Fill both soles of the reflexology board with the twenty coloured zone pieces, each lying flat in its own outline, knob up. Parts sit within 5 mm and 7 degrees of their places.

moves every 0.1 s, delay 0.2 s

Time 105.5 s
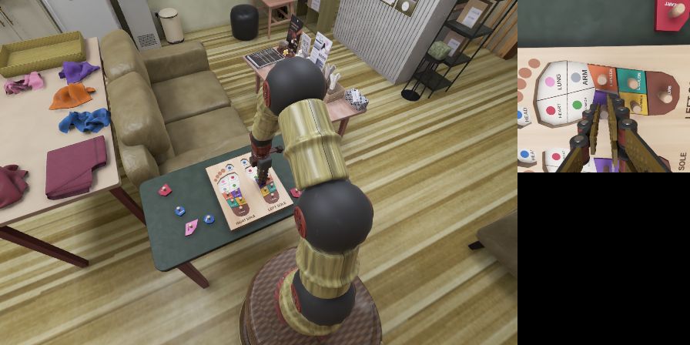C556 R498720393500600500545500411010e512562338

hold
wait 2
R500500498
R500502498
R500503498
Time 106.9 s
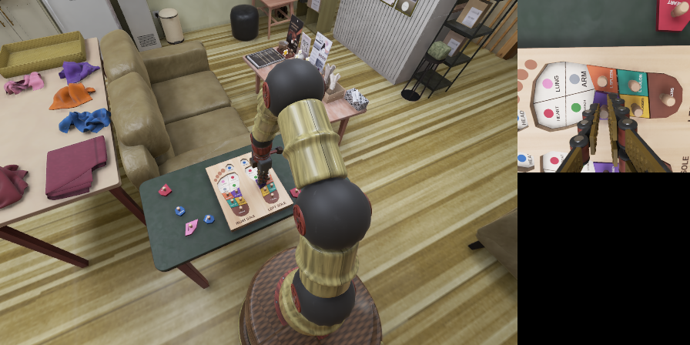C556 R498722393500600499546499411010e512563339

hold
hold
R501495498
R501493498
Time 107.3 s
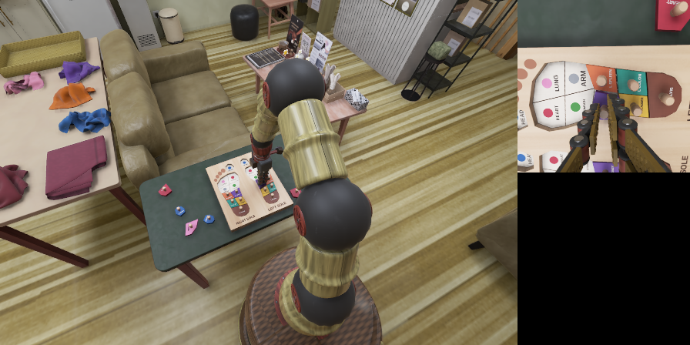C556 R498722393500600499546499411010e512563339

hold
R500496499
hold
hold
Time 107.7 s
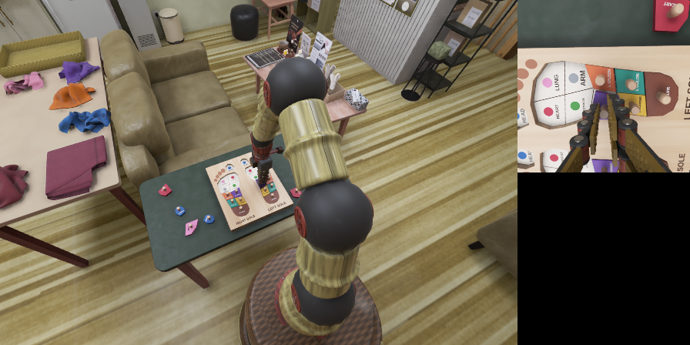C556 R498720392500600499546499411010e512562338

R500499499501499500500
R499498500504495500500
R499497500506491501500
R499497499505493503500
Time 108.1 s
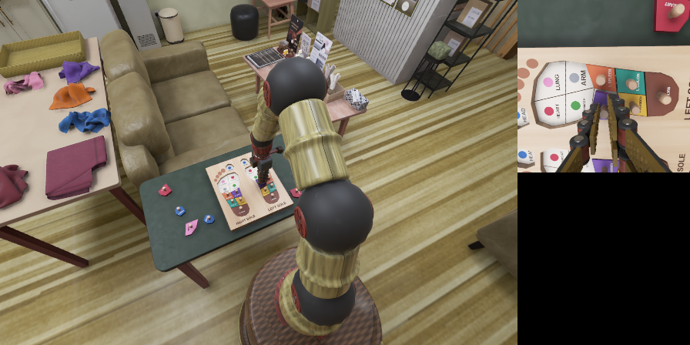C556 R498720392500600500547500412010e512562338

R500498498503497505500
R500500500502500504500
R501502500
R502501499
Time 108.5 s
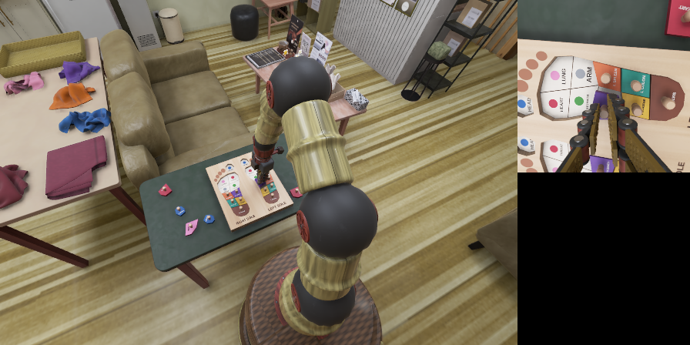C556 R497720393495600507553508416010e514560336

R503499498
R504498497
R504499497
R502500498499500497500
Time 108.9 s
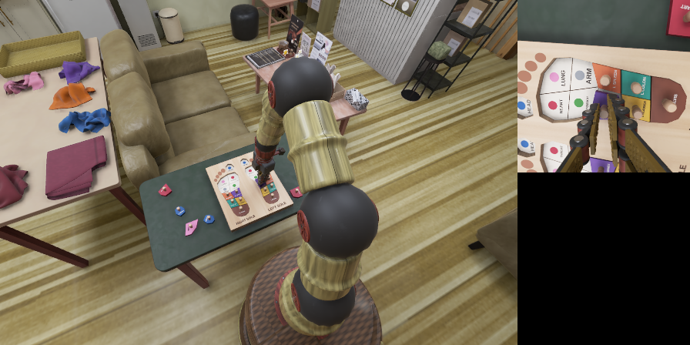C556 R499721392495600507553509416010e514561336

R499500499498499494500
R497501500498497493500
R497501500498496494500
R499501500499498496500
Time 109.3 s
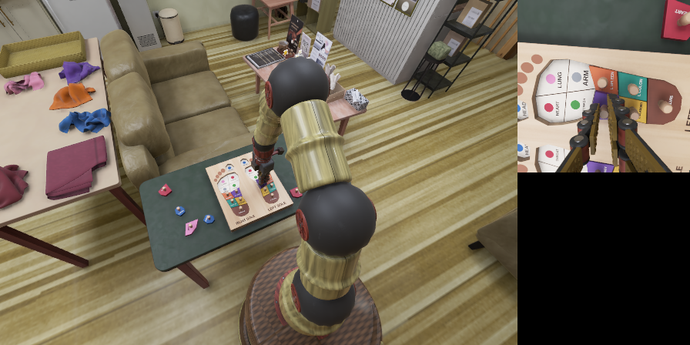C556 R498721392501600504555503416010e512561337

R500500500499501498500
R501499499500505500500
R501499499500508500500
hold
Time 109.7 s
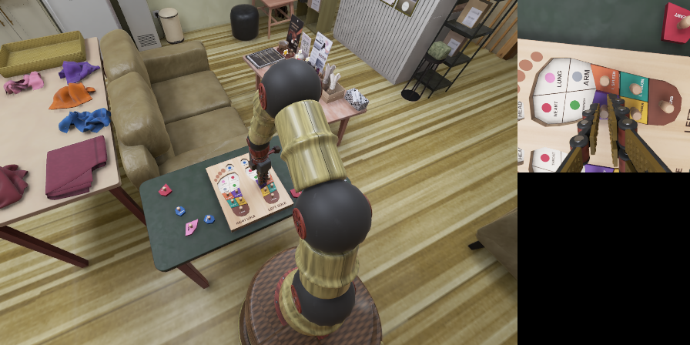C556 R498722393505600503555500417010e510562338

R501499499500501500500
R501499499500497500500
R500500500500496500500
R500501500
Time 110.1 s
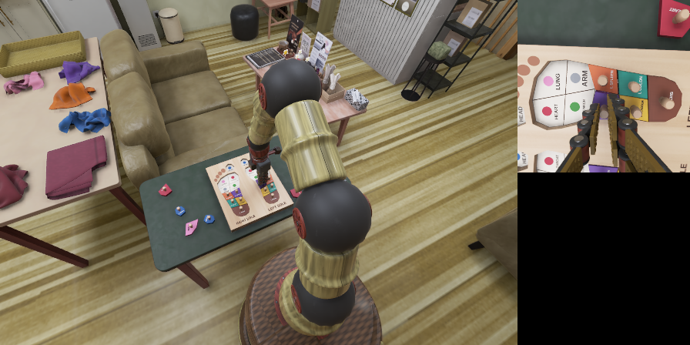C556 R498722392505600503551500414010e510563338

R500501500
R500501499
R500501499
R500501499
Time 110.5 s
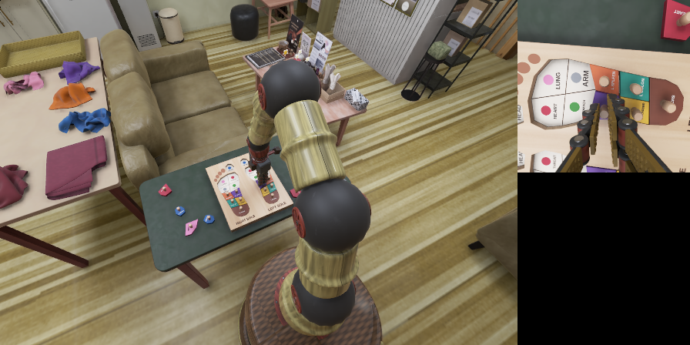C556 R498723393505600503553500415010e510563338

R500500499501500500510
hold
hold
hold
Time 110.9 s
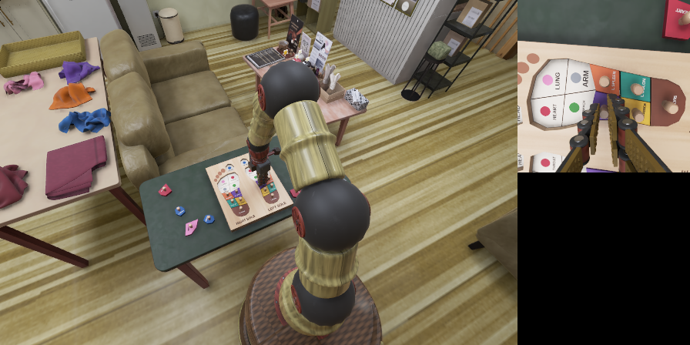C556 R498724393505600504553501415010e510564339

hold
hold
hold
hold
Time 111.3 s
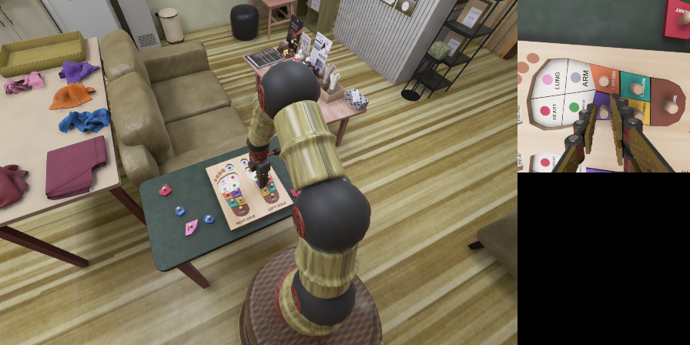C556 R498724393505600504553500415021e510564339

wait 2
R502492500500501500500
R505485502500503500500
R514480507500508501500
R525480511499515501507
R539485518499523501500
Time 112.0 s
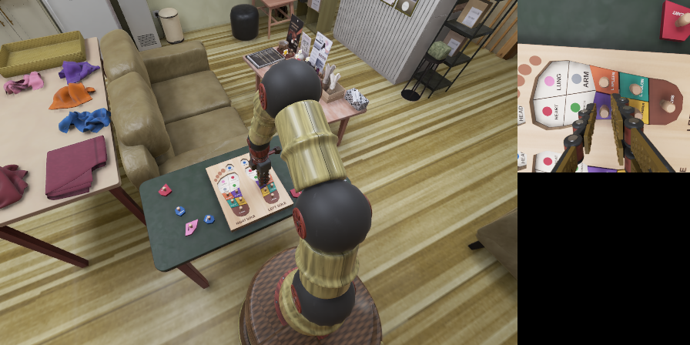C556 R499720393505600503551501414020e512561337

R548492524499528501500
R552498526500531501500
R552499526500532501500
R552498526500532501500
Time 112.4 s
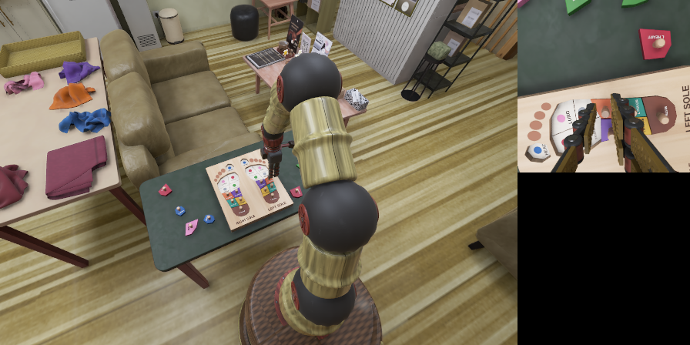C556 R516716402503600500519500402021e523562341

R552498525501532501500
R550500525501531500500
R546503523501529500500
R536506518501523500500
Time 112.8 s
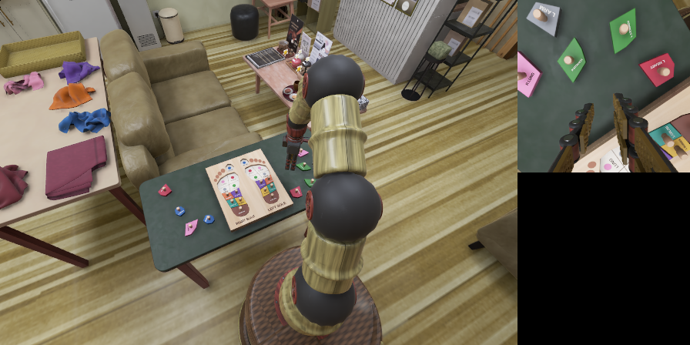C556 R534716412501600499478500402027e532565345

R525507512501516500500
R513506506501508500500
R504504501501503499500
R500501499
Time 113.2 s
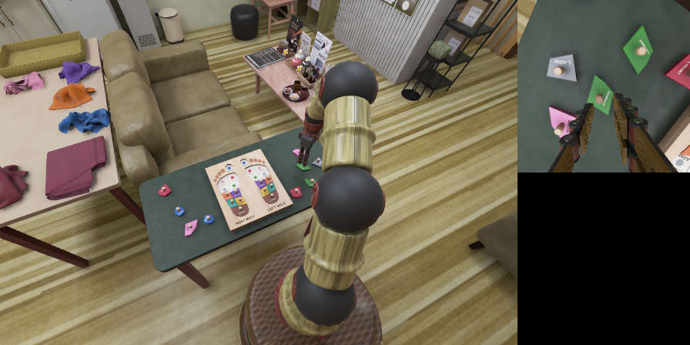C556 R550719420500600499445499416027e541572350

hold
R500499498500500500500
hold
R500499499
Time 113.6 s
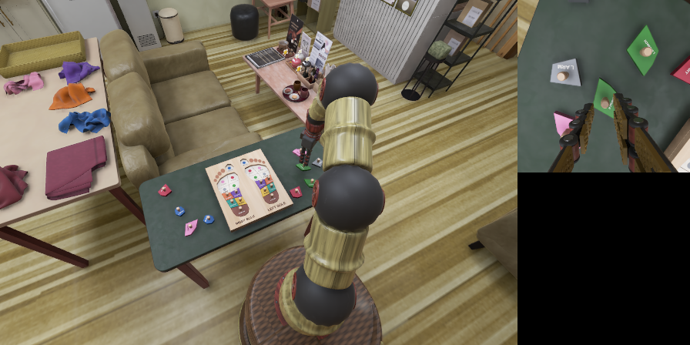C556 R551720421501600500444500417027e541572351

R499504499
R498511498
R498516497
R499515498500500500493
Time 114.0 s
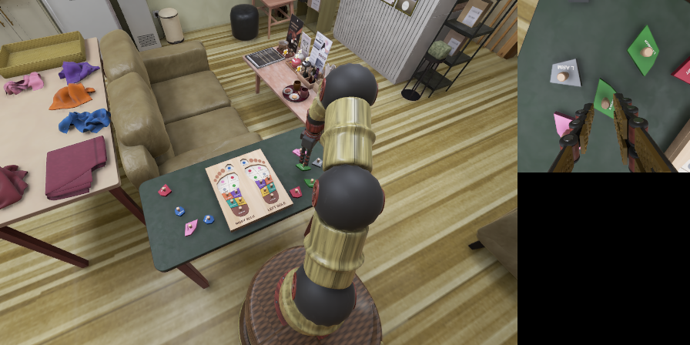C556 R551722421500600500444500417027e541574352

R500511499
R500507499
R500502499
hold
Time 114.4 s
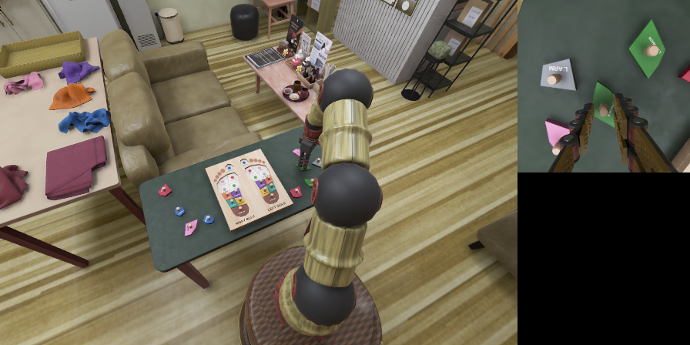C556 R551728420500600499444500417027e541578354

R500498499501500500482
hold
R500499499500500500500
hold
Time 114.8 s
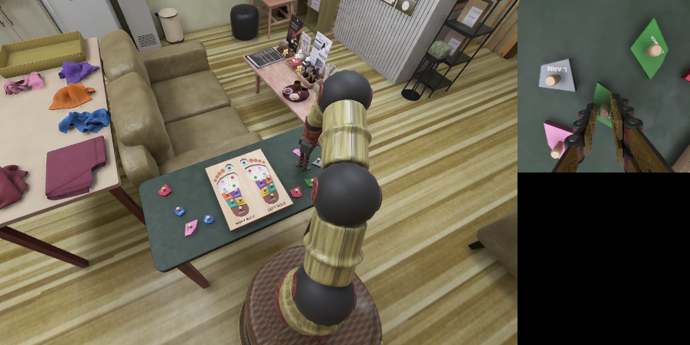C556 R551729421500600500444500417014e541578354

hold
R499498498
hold
hold
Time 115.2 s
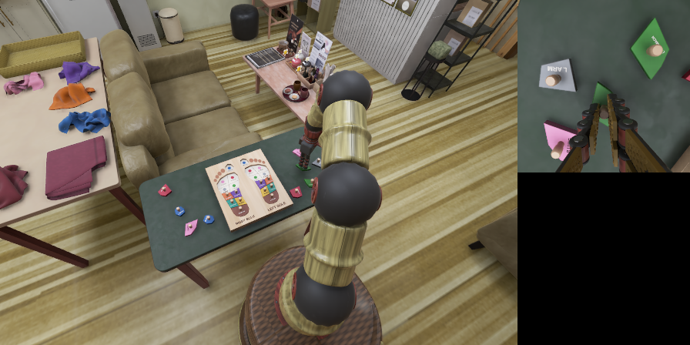C556 R551729421500600500444500417010e541578354

hold
hold
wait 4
R494492496500497500500
R487484494500494500500
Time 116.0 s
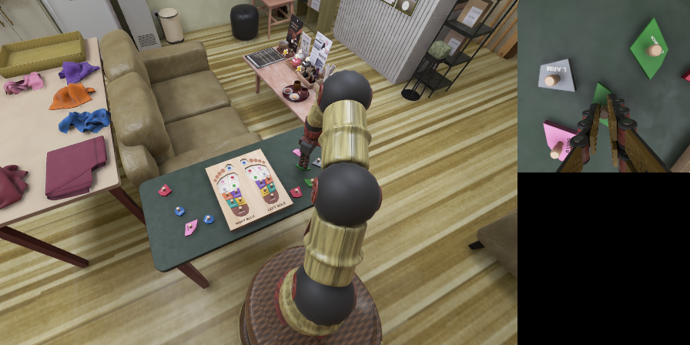C556 R551729421500600500444500417010e541578354

R475474490500489500500
R464469486500484500500
R457467484500480500500
R453471482500478500500
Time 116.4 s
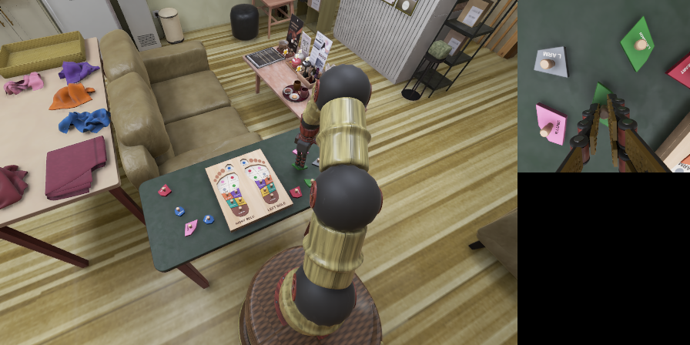C556 R541720417501600500457501410010e535570349

R452480482499477501500
R452489482499477501500
R452495482499477501500
R451498482500477500500
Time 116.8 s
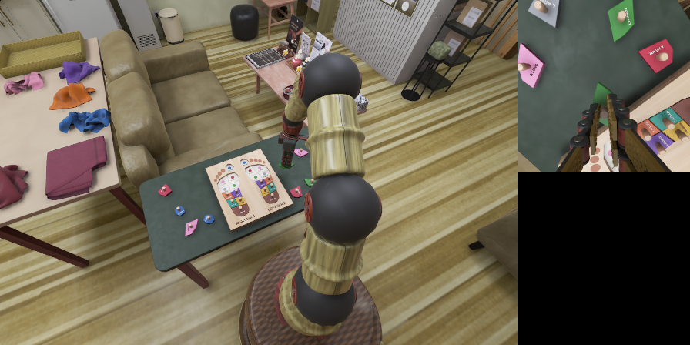C556 R522712410501600500488500401010e526562342

R451498482500477500500
R452498482500477501500
R452498481499477501500
R452499482499477501500
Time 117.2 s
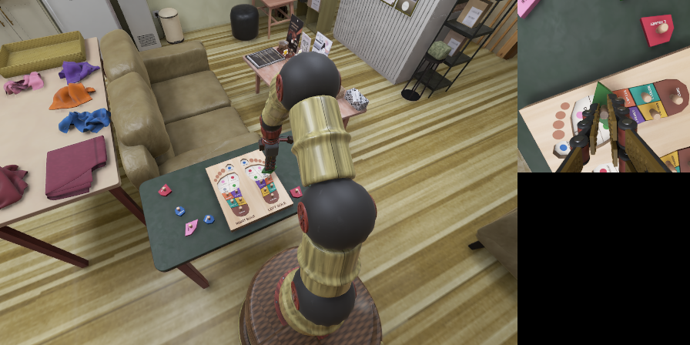C556 R504712404501600500518500402010e518560339

R452499483500477501500
R452501482500477501500
R454504482500478501500
R457509484500479500500
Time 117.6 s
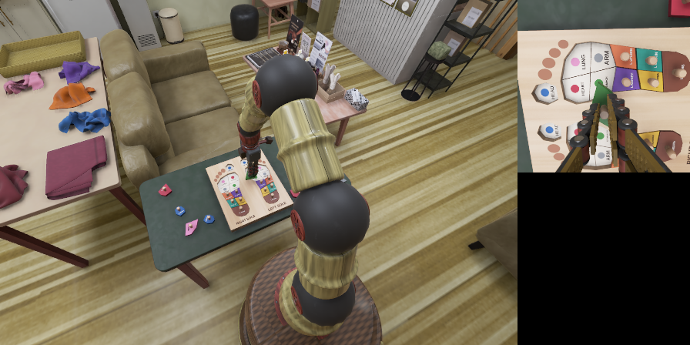C556 R482712396501600500553500415010e505560335

R466513488500483501500
R477515492500489501500
R489513495499494501500
R497508498
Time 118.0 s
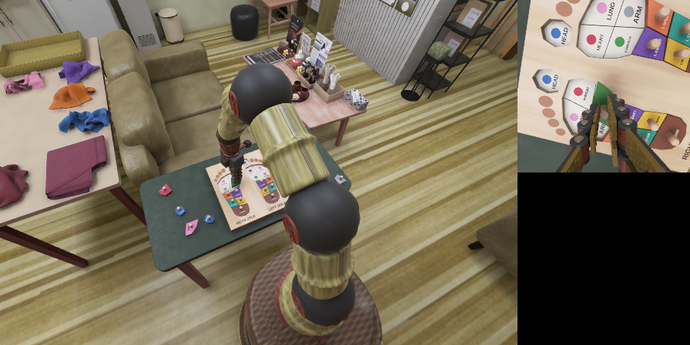C556 R468717391501600500572500430010e496563335

hold
R502500499
hold
hold
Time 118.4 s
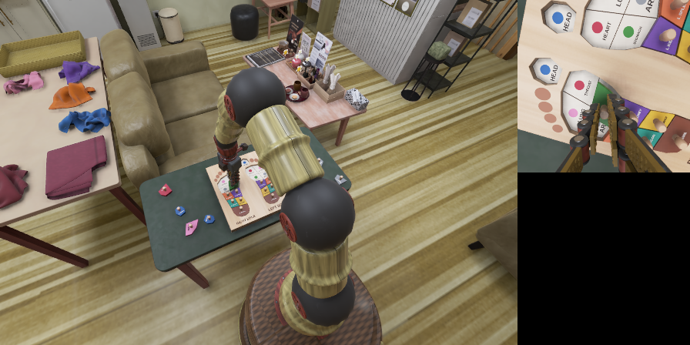C556 R467720390500600499573499432010e495565335

R501498500
hold
R502498501
hold
hold
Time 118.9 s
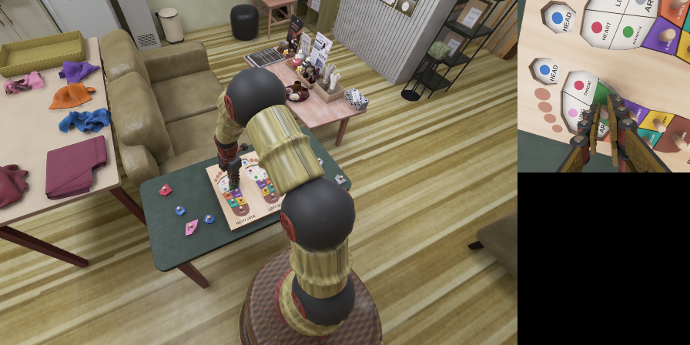C556 R467720390500600499573499432010e495565335

hold
R502499500
R502501500
R502502500
R501503499
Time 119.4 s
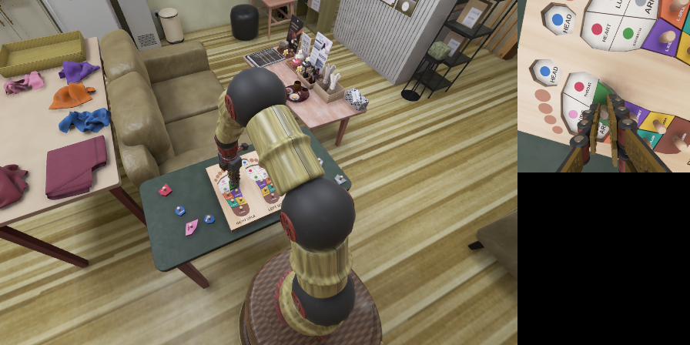C556 R467720391500600499573499432010e495565336

R501503499
R502504499
R502504499
R502504499
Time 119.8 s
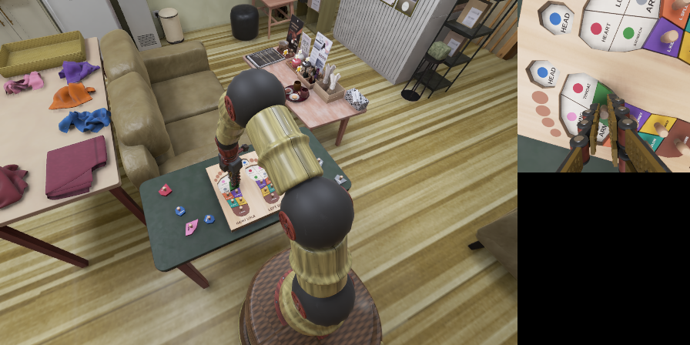C556 R467722391500600499573499432010e495567337

R501502499
R501501499
R501500499500500500510
hold
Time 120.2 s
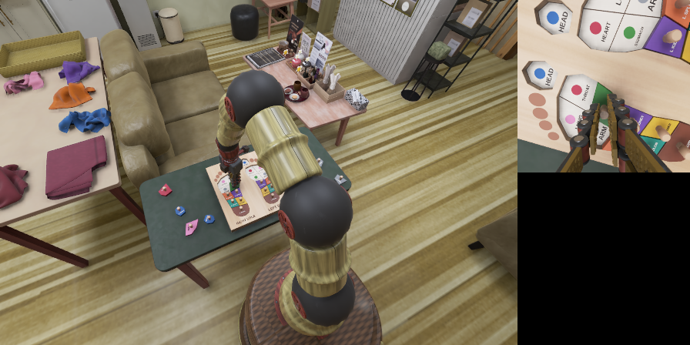C556 R467724390500600499573499432010e495568337

hold
hold
hold
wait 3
R501498499
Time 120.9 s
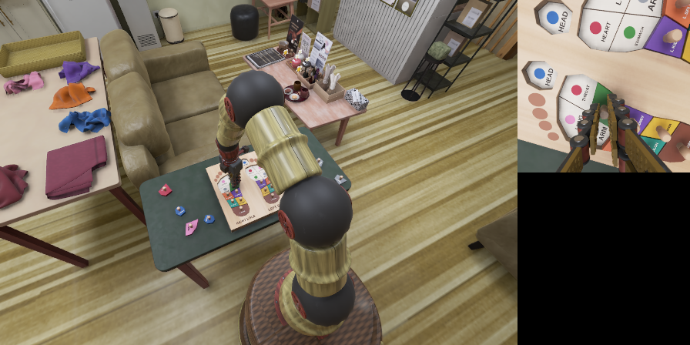C556 R467724391500600500573500432010e494568337

hold
R501498499
hold
hold
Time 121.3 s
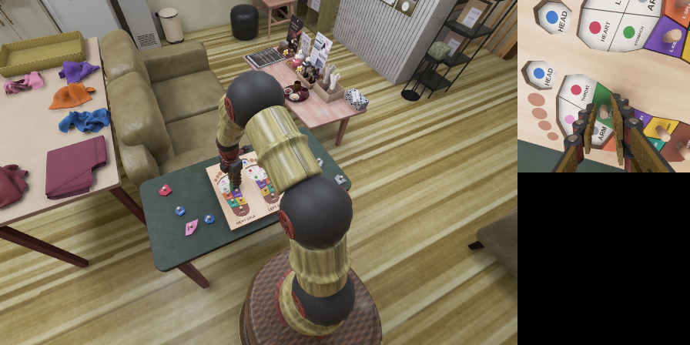C556 R467724390500600499573499432020e495568337

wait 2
R501492500
R501485500
R503479500501501500500
R506478499501502500507
R515483501500505500500
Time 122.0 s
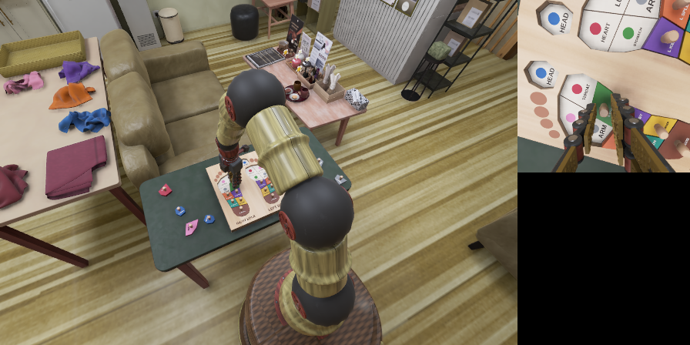C556 R468721390500600499573499432020e496565335

R527491501499508500500
R541497503499513500500
R550498504500516500500
R555498503500517500500
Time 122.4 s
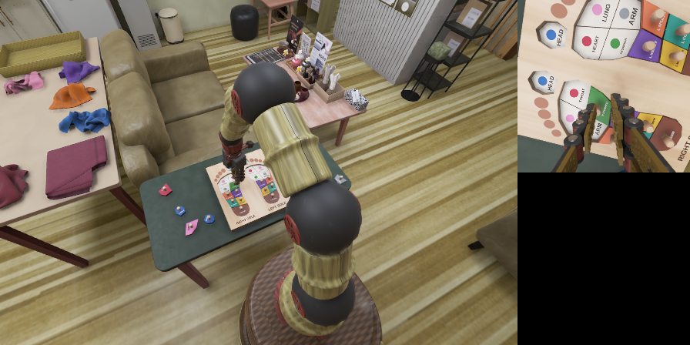C556 R475715391500600500567500426023e502561335

R556499502500518500500
R557499502500518499500
R556499503500518499500
R555498504500518499500
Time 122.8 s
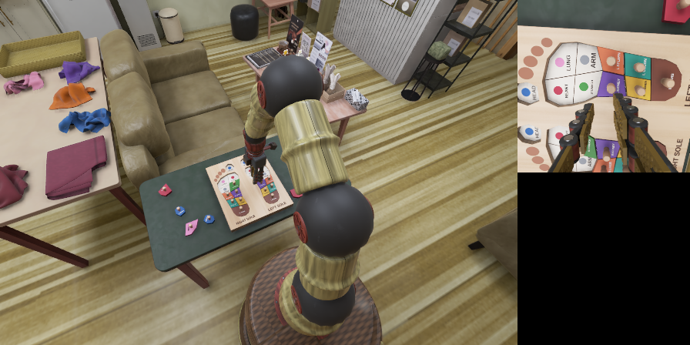C556 R494715392499600499549500413027e511559335

R555499503500518499500
R556498503501518499500
R556499503501518499500
R555498503500518499500
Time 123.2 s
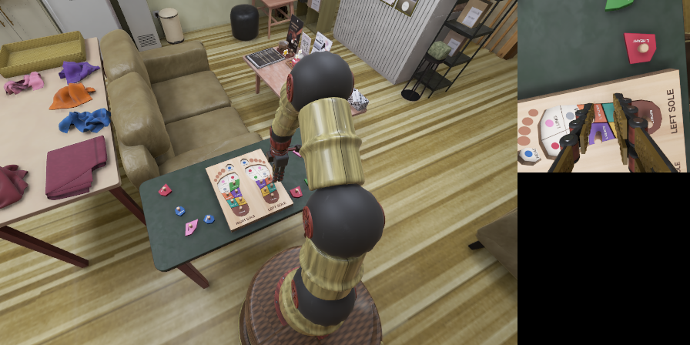C556 R520716394499600499521499402027e527558337

R554499503500518499500
R553500503500518499500
R550503502500517499500
R539505502500513499500
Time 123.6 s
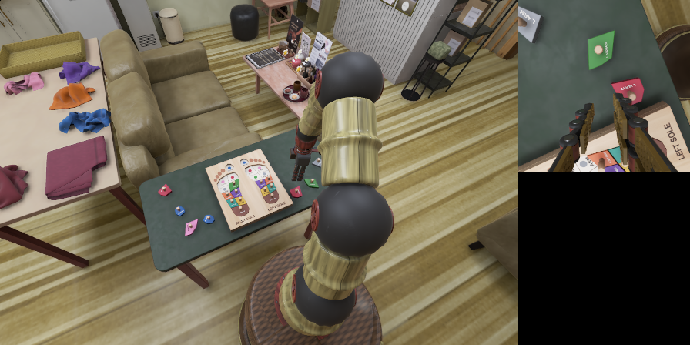C556 R543716396499600500495500400027e539560338

R527507501500509498500
R513507500
R505505500501502499500
hold
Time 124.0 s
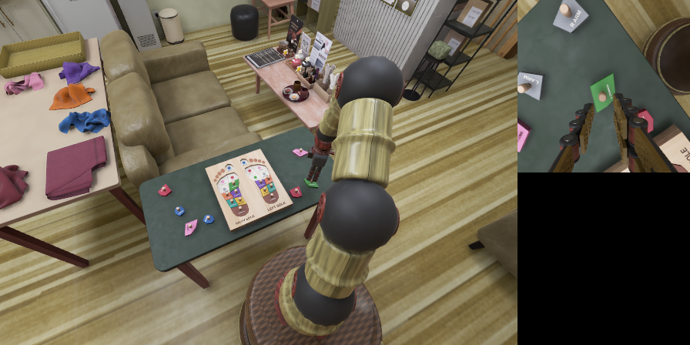C556 R557719397500600499478499402027e545563340

hold
hold
hold
R499499499
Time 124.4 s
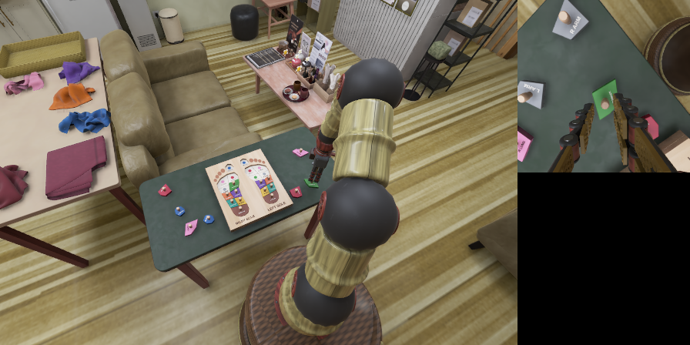C556 R558720397500600500477500403027e546563340

R498499498
hold
R499498498
hold
hold
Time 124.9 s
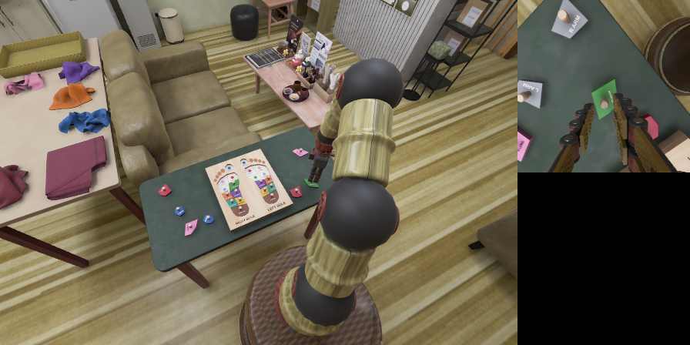C556 R558720397500600500477500403027e545563340

R499505499
R499511499
R499516498
R500515499500500500493
R500512498
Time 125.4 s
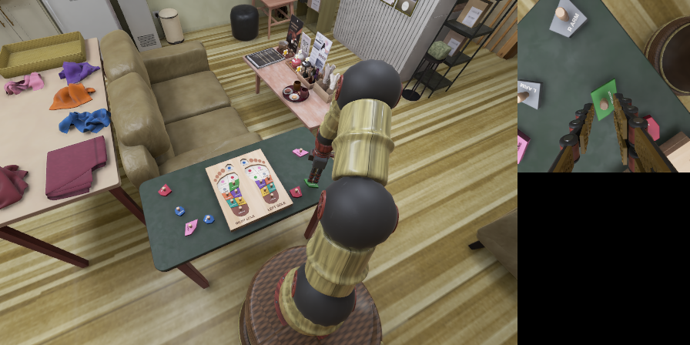C556 R557724397500600500477500403027e546566342

R500507498
R500502498
hold
hold
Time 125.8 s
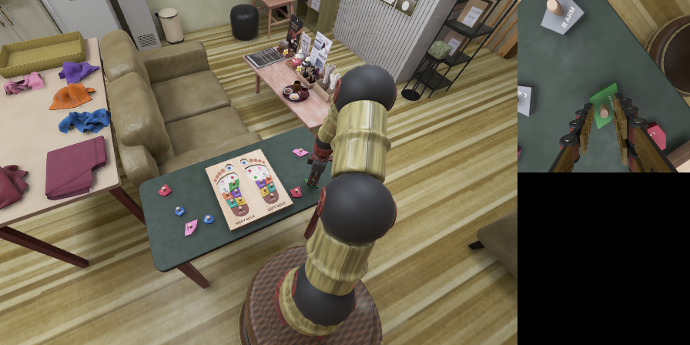C556 R557729397500600500477500403026e546569344

R499499499500500500486
hold
hold
hold
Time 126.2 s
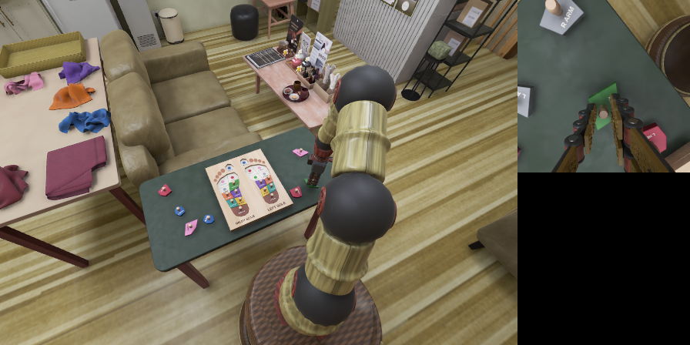C556 R557729397500600500477500403014e546569344

hold
hold
hold
hold
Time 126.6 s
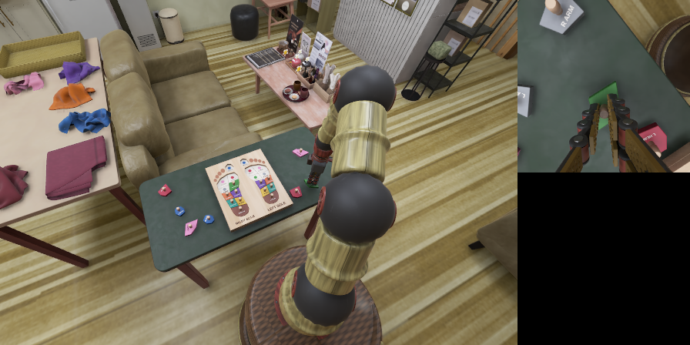C556 R557729397500600500477500403011e546569344

hold
hold
R495492499500499500500
R488484500500498500500
R476475501500496500500
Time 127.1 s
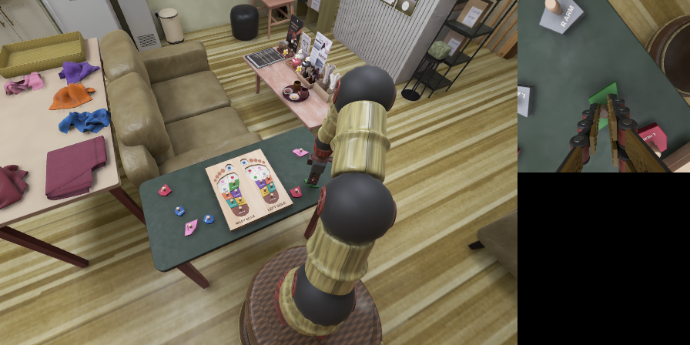C556 R557728397500600500478500403010e546569344

R465469502500495500500
R457467503500493500500
R454470503500493500500
R453479503500493501500
